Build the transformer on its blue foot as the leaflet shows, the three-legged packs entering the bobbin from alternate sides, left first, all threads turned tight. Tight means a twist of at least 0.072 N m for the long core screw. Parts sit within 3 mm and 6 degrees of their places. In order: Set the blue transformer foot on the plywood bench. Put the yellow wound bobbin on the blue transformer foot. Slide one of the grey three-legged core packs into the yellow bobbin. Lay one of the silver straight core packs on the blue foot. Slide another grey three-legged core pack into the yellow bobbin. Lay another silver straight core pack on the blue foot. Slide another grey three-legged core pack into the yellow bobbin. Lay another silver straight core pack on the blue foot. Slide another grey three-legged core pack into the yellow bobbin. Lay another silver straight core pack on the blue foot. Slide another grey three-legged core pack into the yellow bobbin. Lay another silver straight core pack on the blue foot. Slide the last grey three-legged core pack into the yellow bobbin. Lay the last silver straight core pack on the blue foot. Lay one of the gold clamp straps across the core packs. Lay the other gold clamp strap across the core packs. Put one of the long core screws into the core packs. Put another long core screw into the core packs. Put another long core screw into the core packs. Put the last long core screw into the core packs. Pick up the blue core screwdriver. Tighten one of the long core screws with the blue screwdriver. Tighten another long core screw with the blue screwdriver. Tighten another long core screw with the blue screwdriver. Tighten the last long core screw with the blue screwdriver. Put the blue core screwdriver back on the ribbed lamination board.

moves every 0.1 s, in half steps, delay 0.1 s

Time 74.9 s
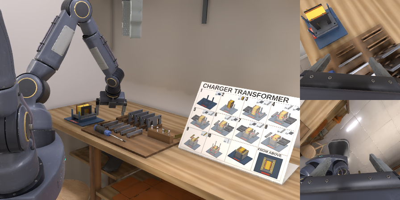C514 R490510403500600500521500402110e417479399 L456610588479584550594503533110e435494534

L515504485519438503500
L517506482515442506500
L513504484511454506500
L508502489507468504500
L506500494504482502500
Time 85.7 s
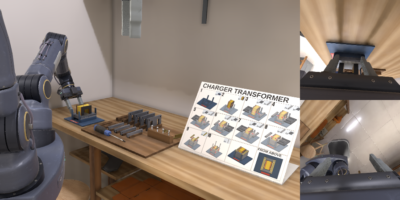C514 R490510404500600500521500402110e417479399 L407615627541583463567501574074e395527583

L555416500519502528536
R500500496 L588422479524502536500
L599446467525502538500
L606470459528502540500
L608488455531504539500
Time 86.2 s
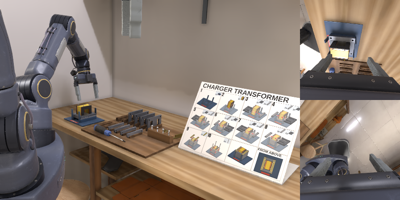C514 R490510404500600500521500402110e417479399 L428600622512597481567506574100e411505565

L610498455534504538500e560464439
L608502458534504538500
L612504460537504538500
L615504459538502539500
L616504462542502536500
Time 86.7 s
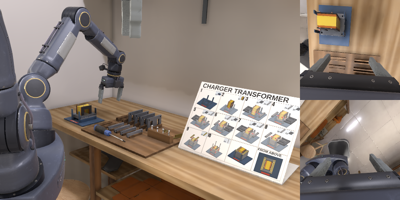C514 R490510404500600500521500402110e417479399 L457601611477596513567506574110e432501550

L614502465539502532500
L612504464536502530500
L607504464532502526500
L586504471524500519500
L560504477516500513500
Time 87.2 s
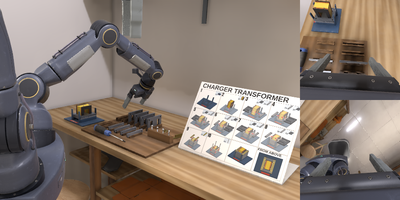C514 R491510403500600500521500402110e417479399 L486602603454579541567501574110e460517535

L529504488
hold
L497498501
hold
L497502501
L485518510
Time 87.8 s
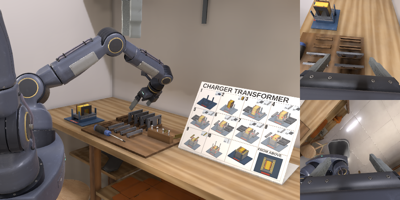C514 R490510403500600500521500402110e417479399 L490602601452576543568500574110e463520534

L473536522
L469540524
L476532519
L485518510
hold
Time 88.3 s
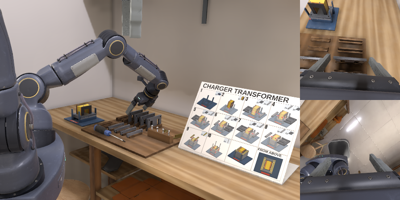C514 R490510404500600500521500402110e417479399 L484611606452577543567500574110e463523537

hold
hold
L499498497500500500460
L498498499500500500460
L500498500500500500460
L500498500500500500460
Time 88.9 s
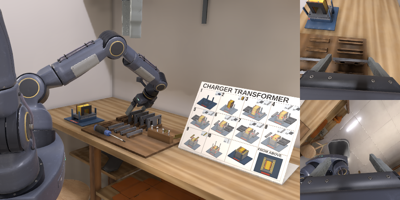C514 R490510404500600500521500402110e417479399 L484611606452576543568501574096e463523537

L498498499501500498490
L498498499501500498490
L498498499500500500490
hold
hold
